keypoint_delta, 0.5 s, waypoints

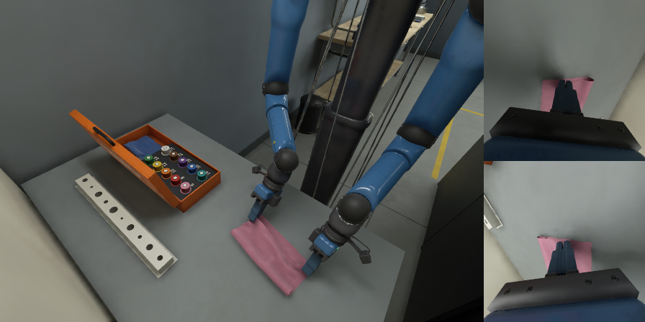R 66 675 442, -40 85 -35, 64 53 55, 2. L 217 674 271, -40 85 -35, -64 -53 -56, 1. Base. Camera 701, 3 69 73, 100 -4 0

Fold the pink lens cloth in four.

R504502504502500500496496495 L504502504502502500496497495 B500500500
